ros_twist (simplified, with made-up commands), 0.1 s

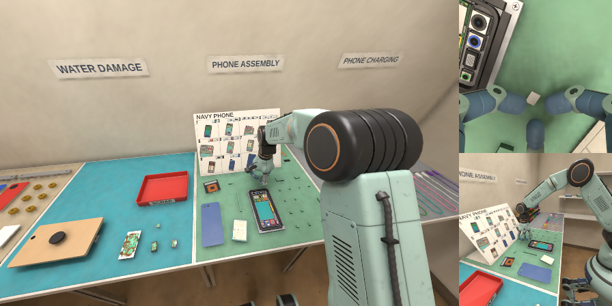R 512 -26 15, 0 0 -100, 100 -10 0, 20, tips 0 -18 132, 15 9 133, -16 9 133. Base. Camera 64 196 576, 76 -12 -64, -16 -99 0

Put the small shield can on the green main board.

twist: {linear: {x: -0.001, y: 0.000, z: -0.022}, angular: {x: 0.00, y: 0.00, z: 0.00}}
gripper: {position: 0.020}
thumb: {thumb_x: 0.000, thumb_y: 0.000, thumb_z: 0.000}
index: {index_x: 0.000, index_y: 0.000, index_z: 0.000}
middle: {middle_x: 0.000, middle_y: 0.000, middle_z: 0.000}
cmd_vel: {linear: {x: 0.000, y: 0.000}, angular: {z: 0.00}}
